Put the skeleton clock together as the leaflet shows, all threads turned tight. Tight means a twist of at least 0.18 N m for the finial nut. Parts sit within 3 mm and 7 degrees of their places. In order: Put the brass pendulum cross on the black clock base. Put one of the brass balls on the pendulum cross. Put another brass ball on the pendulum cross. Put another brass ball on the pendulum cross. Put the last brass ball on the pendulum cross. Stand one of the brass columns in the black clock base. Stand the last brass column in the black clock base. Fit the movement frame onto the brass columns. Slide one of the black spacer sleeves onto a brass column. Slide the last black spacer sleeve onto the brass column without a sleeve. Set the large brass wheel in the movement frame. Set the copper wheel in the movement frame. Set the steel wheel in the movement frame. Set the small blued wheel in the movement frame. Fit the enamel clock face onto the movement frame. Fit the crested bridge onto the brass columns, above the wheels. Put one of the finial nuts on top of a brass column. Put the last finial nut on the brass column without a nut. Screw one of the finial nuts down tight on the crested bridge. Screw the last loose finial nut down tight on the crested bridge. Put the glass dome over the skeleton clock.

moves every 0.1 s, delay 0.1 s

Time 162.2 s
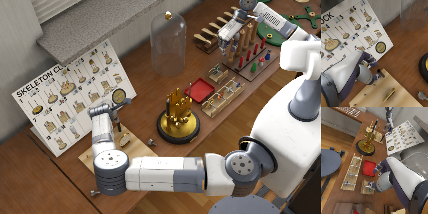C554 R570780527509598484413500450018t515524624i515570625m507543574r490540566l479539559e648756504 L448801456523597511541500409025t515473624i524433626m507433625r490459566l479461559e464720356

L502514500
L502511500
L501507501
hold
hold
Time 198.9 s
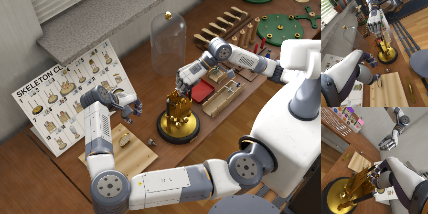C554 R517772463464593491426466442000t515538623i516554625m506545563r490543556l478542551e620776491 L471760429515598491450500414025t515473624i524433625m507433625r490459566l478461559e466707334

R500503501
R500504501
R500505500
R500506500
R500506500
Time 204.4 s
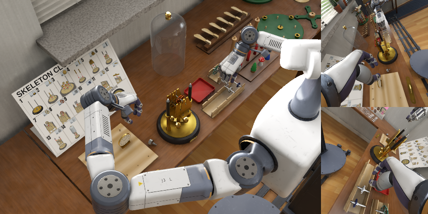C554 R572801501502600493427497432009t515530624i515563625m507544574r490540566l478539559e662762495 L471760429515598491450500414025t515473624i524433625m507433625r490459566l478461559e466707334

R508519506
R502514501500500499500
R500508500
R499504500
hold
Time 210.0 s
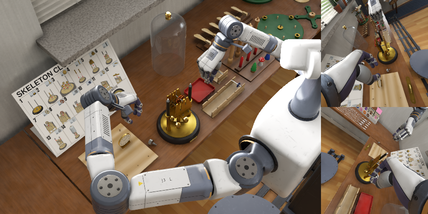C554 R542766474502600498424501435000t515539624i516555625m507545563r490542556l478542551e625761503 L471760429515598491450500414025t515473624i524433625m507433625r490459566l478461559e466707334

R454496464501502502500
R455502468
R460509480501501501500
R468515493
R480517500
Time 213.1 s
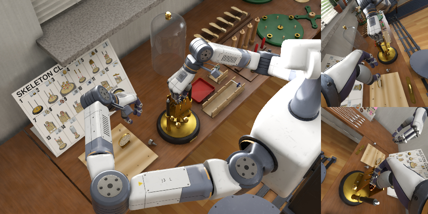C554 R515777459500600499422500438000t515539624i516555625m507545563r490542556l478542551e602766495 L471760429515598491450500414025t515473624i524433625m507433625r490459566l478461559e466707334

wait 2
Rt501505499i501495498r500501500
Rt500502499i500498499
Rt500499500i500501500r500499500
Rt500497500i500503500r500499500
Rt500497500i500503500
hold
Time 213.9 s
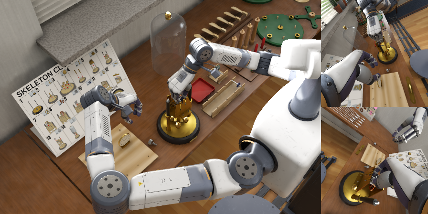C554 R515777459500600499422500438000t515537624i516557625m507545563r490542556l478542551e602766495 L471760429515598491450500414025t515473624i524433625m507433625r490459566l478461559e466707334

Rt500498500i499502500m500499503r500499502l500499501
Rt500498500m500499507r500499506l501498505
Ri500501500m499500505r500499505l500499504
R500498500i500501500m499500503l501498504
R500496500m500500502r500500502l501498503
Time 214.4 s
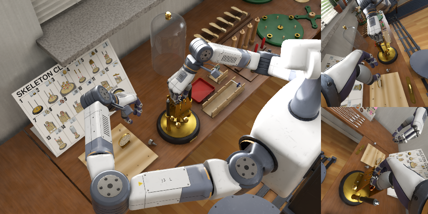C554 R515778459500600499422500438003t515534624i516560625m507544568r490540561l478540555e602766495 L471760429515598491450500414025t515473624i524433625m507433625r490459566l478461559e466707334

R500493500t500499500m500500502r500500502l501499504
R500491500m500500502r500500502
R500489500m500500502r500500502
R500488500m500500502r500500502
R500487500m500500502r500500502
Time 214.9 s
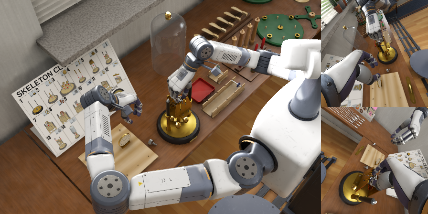C554 R515774459500600499422500438004t515533624i516561625m506543571r490540564l479539559e601764496 L471760429515598491450500414025t515473624i524433625m507433625r490459566l478461559e466707334

R500485500t500497500i499503500m500500502
R503481501500500499500m500500502
R509480503
R523488508501499497500
R536498514501499496500
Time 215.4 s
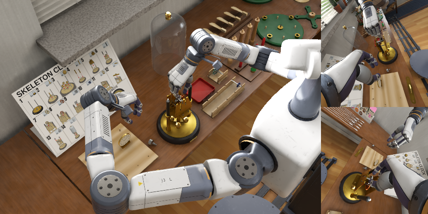C554 R516766460501600499422500438008t515530624i515563625m506544574r490540566l479539559e599760498 L471760429515598491450500414025t515473624i524433625m507433625r490459566l478461559e466707334

R548507518502499494500
R553511520502499494500e544505510
R555513521502499493500e549504509
R554514522501499493500e551502507
R551517526502499493500
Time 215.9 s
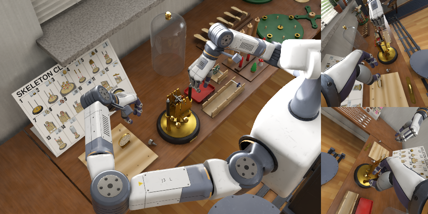C554 R539769468509600502423509437009t515530624i515564625m506544574r490540566l479539559e617761503 L471760429515598491450500414025t515473624i524433625m507433625r490459566l478461559e466708334

R547521530502499493500
R540525536502499493500
R534529540502499492500
R527532543502498493500
R522534544502498493500
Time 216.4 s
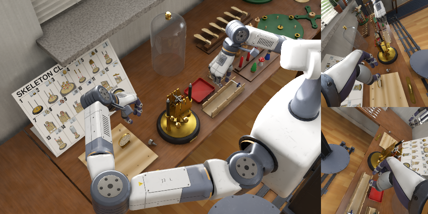C554 R561779483520598506426519436009t515530624i515564625m506544574r490540566l479539559e641759504 L471760429515598492450500414025t515473624i524433625m507433625r490459566l478461559e466707334

R520535545502499493500
R520535545502499493500
R520534545502499494500
R519533542502499494500
R516532534502499495500
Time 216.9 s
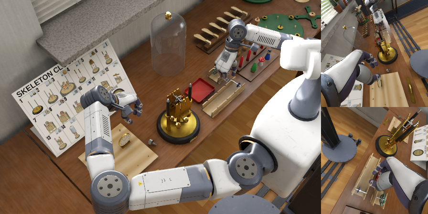C554 R572796505531595509430529435009t515530624i515564625m506544574r490540566l479539559e650758503 L471760429515598491450500414025t515473624i524433625m507433625r490459566l478461559e466707334

R513529525502499496500
R508524514
R504517506
R501510501
R501505500
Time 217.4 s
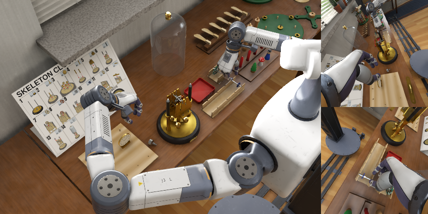C554 R578809516536593511432534435009t515530624i515564625m506544574r490540566l479539559e650759502 L471760429515598491450500414025t515473624i524433625m507433625r490459566l478461559e466707334

hold
R500501500
hold
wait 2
R502508501
R504516503
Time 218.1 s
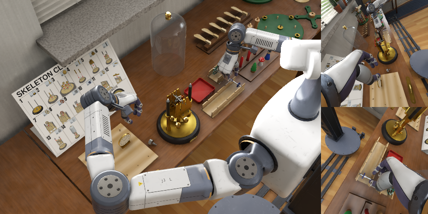C554 R578810517536593511432534435009t515530624i515564625m506544574r490540566l479539559e651759502 L471760429515598491450500414025t515473624i524433625m507433625r490459566l478461559e466707334

R505520503
R504518503
R503515501
R502511501
R501506500
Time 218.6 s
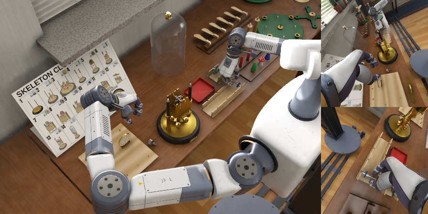C554 R580818518536593511432534435009t515530624i515564625m506544574r490540566l479539559e651761500 L471760429515598491450500414025t515473624i524433625m507433625r490459566l478461559e466707334

hold
hold
Rt500504500i500496500
hold
Ri500496500
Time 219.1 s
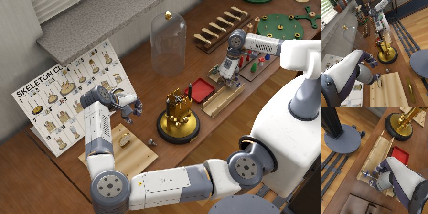C554 R580820518536593511432534435008t515531624i515563625m506544574r490540566l479539559e651762500 L471760429515598491450500414025t515473624i524433625m507433625r490459566l478461559e466707334

Rt500503500i500495500
hold
Rt500503500i500497500
Rt500501500i500497499
Rt500505499i501493498m500500497r500500498l500500498
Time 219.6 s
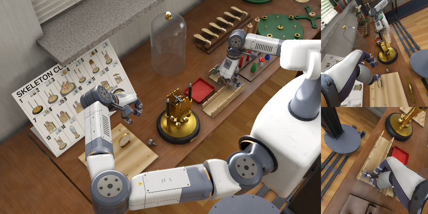C554 R580820518536593511432534435000t515536624i516557626m506544574r490540566l479539559e651762500 L471760429515598491450500414025t515473624i524433625m507433625r490459566l478461559e466707334

Rt500505498i501492497r500500497
Rt501505498i501494498m500500497r500500497l501500497
Rt501505498m500500497r500500497
R500499500m500500497r500500497l501501497
R500498500m500500497r500500497
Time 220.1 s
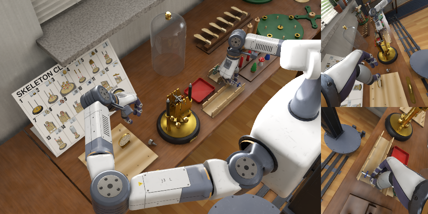C554 R580820518536593511432534435000t515537623i516554625m507544571r490540563l479539556e651762500 L471760429515598491450500414025t515473624i524433625m507433625r490459566l478461559e466707334

R500497500t500505499m500500497r500500497l500500498
R500497500m500500497r500501498l500501498
hold
Rm500501498r500501499
hold
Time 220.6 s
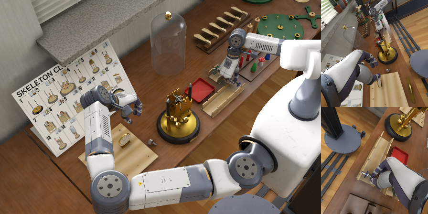C554 R580819518536593511432534435000t515537624i516554625m507544566r490541559l479541553e651761500 L471760429515598491450500414025t515473624i524433625m507433625r490459566l478461559e466707334

Rr500501499
hold
hold
R499486498
R497472494499500501500
R491463482496500504500
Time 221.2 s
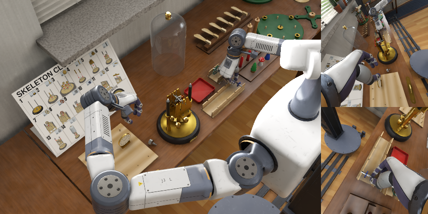C554 R580818517536593511432534435000t515537624i516554625m507545565r490542558l479541553e652761500 L471760429515598491450500414025t515473624i524433625m507433625r490459566l478461559e466707334

R485464469494501506500
R480464461492501507500
R479463459492501507500
R478463459491501507500
R479463458491501507500
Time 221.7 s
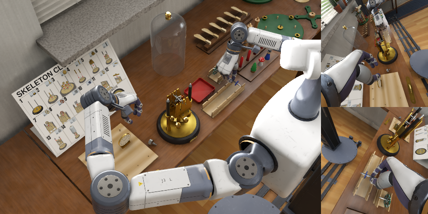C554 R573800503527596502429521433000t515537624i516554625m507545565r490542558l479541553e652759501 L471760429515598491450500414025t515473624i524433625m507433625r490459566l478461559e466707334

R478464458491501508500
R477465460492502508500
R472466462491502508500
R468468464491501508500
R461472467491501508500
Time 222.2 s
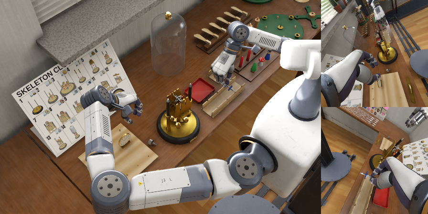C554 R561782483514598488426503433000t515537624i516554625m507545565r490542558l479541553e645762501 L471760429515598491450500414025t515473624i524433625m507433625r490459566l478461559e466707334

R455475471491501508500
R451479477491502508500
R448482480492502508500
R447484481492502508500
R446485481492501508500
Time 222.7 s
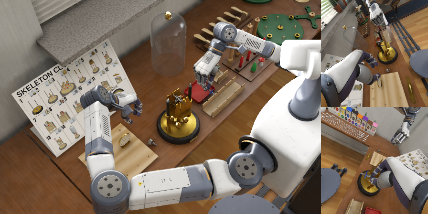C554 R538770469501596474425483436000t515537624i516554625m507545565r490542558l479541553e625766500 L471760429515598491450500414025t515473624i524433625m507433625r490459566l478461559e466707334

R447488483492501507500
R447492486493501507500
R454501492495501505500
R464511498498501503500
R479516502
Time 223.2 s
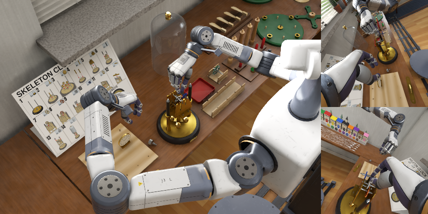C554 R512765461490592462427467440000t515537624i516554625m507545565r490542558l479541553e604768494 L471760429515598491450500414025t515473624i524433625m507433625r490459566l478461559e466707334

R490515502
R498510501
R500506501500500501500
Rt502506499r499501499
R500501500
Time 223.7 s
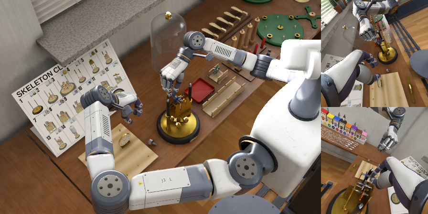C554 R506771462489592462428466440000t515537624i516554625m507545565r490542558l479541553e601769492 L471760429515598491450500414025t515473624i524433625m507433625r490459566l478461559e466707334

hold
hold
hold
R500500501499501499500
R500501501498502498500
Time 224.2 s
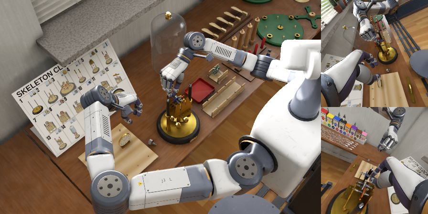C554 R506771462488592462428466440000t515537624i516554625m507545565r490542557l479541553e601769492 L471760429515598491450500414025t515473624i524433625m507433625r490459566l478461559e466707334

R500501501496503497500
R500501501496503497500
R500501501496503497500
R501501501497502497500
R501501501497502498500
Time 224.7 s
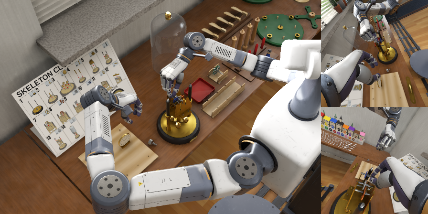C554 R506772462491590458424466445000t515537624i516554625m507545565r490542557l479541553e601770492 L471760429515598491450500414025t515473624i524433625m507433625r490459566l478461559e466707334

hold
R500500500
hold
R500500500500500499500
hold
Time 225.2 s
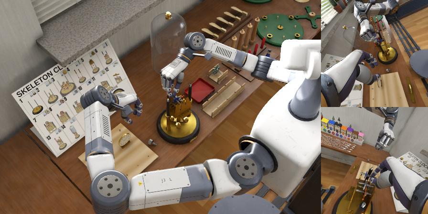C554 R506772462491589455422466447000t515537624i516554625m507545565r490542557l479541553e602770492 L471760429515598491450500414025t515473624i524433625m507433625r490459566l478461559e466707334

hold
R499500500500498500500
R499499500500497500500
R499499500500497500500
R500500500500497500500
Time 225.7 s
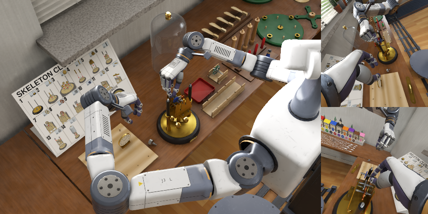C554 R506772462493589455423467445000t515537624i516554625m507545565r490542557l479541553e601769492 L471760429515598491450500414025t515473624i524433625m507433625r490459566l478461559e466707334

hold
R500500500
R499500500500499500500
hold
hold
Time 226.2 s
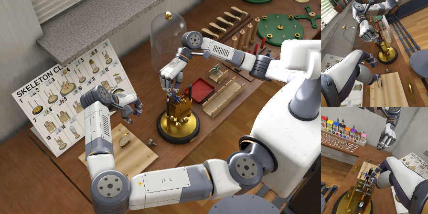C554 R506772462494589455425467443000t515537624i516554625m507545565r490542557l479541553e600769491 L471760429515598491450500414025t515473624i524433625m507433625r490459566l478461559e466707334

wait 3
R500501500501500501500t501506498
R500502500
R500504500
R500505500
R500506500
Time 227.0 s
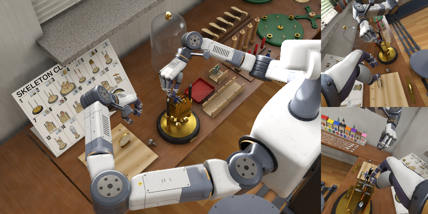C554 R506772462494589456425466443000t515537624i516554625m507545565r490542557l479541553e600769491 L471760429515598491450500414025t515473624i524433625m507433625r490459566l478461559e466707334

R500506500
R500506500
R500505500
hold
hold
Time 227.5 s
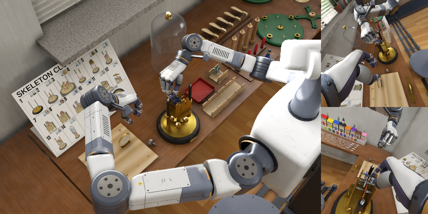C554 R506775462494589456425466443000t516537624i516554625m507545565r490542557l479541553e600770491 L471760429515598491450500414025t515473624i524433625m507433625r490459566l478461559e466707334

Rt500505498i500497499
Rt500503499i500498500m500499501r500500501
Rm500499502r500499502l500500501
Lt500504501i500494502m499504498
Rm500500502l500499502 Lt499516503i497481503m498516486
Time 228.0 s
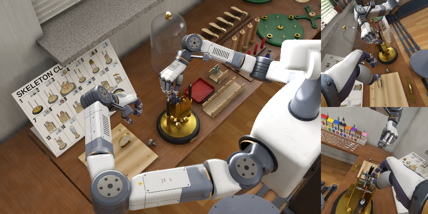C554 R506775462494589456425466443000t516537624i516555626m507544566r490542558l479541553e600770491 L471760429515598491450500414025t515473624i524433625m507433625r490459566l478461559e466707334

Lt500528501i496472501m499521470
Lt501532498i493470497m500517459
Lt501524497i494480496m501507466
Lm501502484
Li498497499m501501494
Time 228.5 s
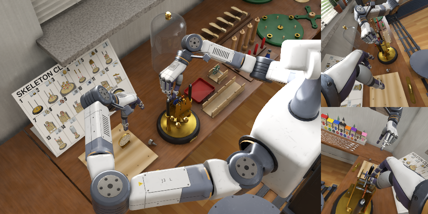C554 R506775462494589456425466443000t515537624i516555626m507544568r490541560l478540555e600770491 L471760429515598491450500414066t515508624i517397625m506456582r490459566l478461559e466707334

Lm500500497
Rt500502499r500500501 L500501500500500501500t500495501i500505501
Rt500501500i500499500r500500501 L500508502500502504500t500489501i500512501
Rt500499500i500501500r500500499 L500515504500504508500t500492501i500511501
Rt500497500i500503500r500500499 L500523505500507512500t500494500i500502499
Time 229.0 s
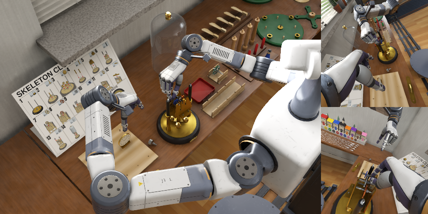C554 R506775462494589456425466443000t515537624i516555626m507544568r490541560l478540555e600770491 L471761429513599491449499414062t515506624i515402626m506457574r490459566l478461559e466708334

Rt500496500i499504500 L500527506500508515500t500499500i500498500
L501531507500509517500t500493501i500504501m500500499r500500499l501499499
L501532507500508518500t500499500i500501500m501500500r500501500l501500500e498499511
Rt500497500i500501500 L501533507501508518500t500495500i500504500m500500499r500500499e498499513
L500533507501509518500t500493500i500507500m500500497r500500497l500500498e498500514
